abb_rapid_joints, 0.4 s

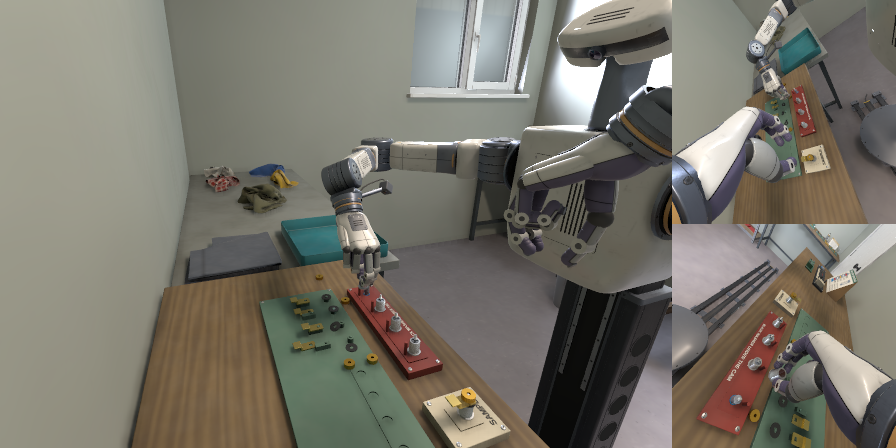R joints 85 58 -87 111 111 -60 -43, 462 -151 96, 1 0 -100, 1 100 0, 13, tips 15 32 124, 25 58 126, 6 60 125, -10 41 61, -21 40 56. L joints 71 52 -28 122 111 -99 -4, 380 180 293, 0 0 -100, -23 97 0, 25, tips 15 -27 124, 24 -67 125, 6 -67 125, -10 -40 66, -21 -39 59. Torso joints 660. Base. Camera 740 439 457, -32 -88 -35, -94 34 0
T_ROB_R: MoveAbsJ [85.2,57.8,-87.4,111.4,110.9,-60.0,-42.8], vmax, fine, tool0;
T_ROB_R: g_MoveTo 12.6;
T_ROB_R: Set_thumb [14.9,31.6,124.5];
T_ROB_R: Set_index [24.5,58.4,126.0];
T_ROB_R: Set_middle [6.1,59.8,124.7];
T_ROB_R: Set_ring [-9.7,40.8,61.3];
T_ROB_R: Set_little [-21.3,40.0,55.7];
T_ROB_L: MoveAbsJ [70.7,51.9,-27.6,122.3,110.8,-98.8,-4.2], vmax, fine, tool0;
T_ROB_L: g_MoveTo 25.0;
T_ROB_L: Set_thumb [15.1,-26.7,124.0];
T_ROB_L: Set_index [23.8,-66.6,125.4];
T_ROB_L: Set_middle [6.3,-66.8,125.1];
T_ROB_L: Set_ring [-9.5,-40.4,65.8];
T_ROB_L: Set_little [-21.5,-39.2,59.4];
Set_torso [659.8];
Set_base [0.0,0.0,0.0];

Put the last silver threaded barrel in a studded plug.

T_ROB_R: MoveAbsJ [82.6,67.9,-86.3,116.5,112.7,-61.4,-48.4], vmax, fine, tool0;
T_ROB_R: g_MoveTo 0.0;
T_ROB_R: Set_thumb [15.6,36.0,123.6];
T_ROB_R: Set_index [23.3,54.7,124.5];
T_ROB_R: Set_middle [6.1,59.4,124.7];
T_ROB_R: Set_ring [-9.8,40.5,61.8];
T_ROB_R: Set_little [-20.8,39.5,56.1];
T_ROB_L: MoveAbsJ [70.6,51.9,-27.6,122.2,110.8,-98.8,-4.4], vmax, fine, tool0;
T_ROB_L: g_MoveTo 25.2;
T_ROB_L: Set_thumb [15.2,-26.5,124.0];
T_ROB_L: Set_index [24.2,-67.3,125.3];
T_ROB_L: Set_middle [6.3,-67.3,125.0];
T_ROB_L: Set_ring [-9.5,-40.5,65.3];
T_ROB_L: Set_little [-21.3,-39.2,59.4];
